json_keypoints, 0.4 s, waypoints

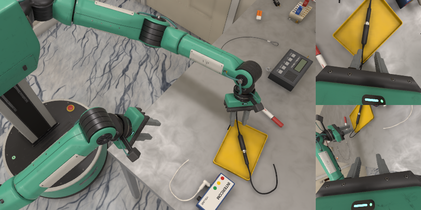R 630 179 1040, 27 61 -74, -1 -77 -64, 41. L 797 459 878, 26 -25 -93, -69 -72 0, 33. Camera 874 -71 1820, -32 37 -87, 76 65 0
{"right": {"points": [597.5, 106.0, 1129.4, 630.1, 202.7, 1059.4, 629.4, 156.1, 1020.8]}, "left": {"points": [765.9, 488.8, 989.9, 778.4, 439.7, 877.9, 815.4, 478.4, 877.9]}}

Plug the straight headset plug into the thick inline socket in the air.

{"right": {"points": [597.6, 105.8, 1129.3, 630.2, 202.5, 1059.3, 629.5, 155.8, 1020.7]}, "left": {"points": [699.1, 516.1, 1047.8, 711.0, 466.4, 936.0, 748.1, 505.0, 935.7]}}
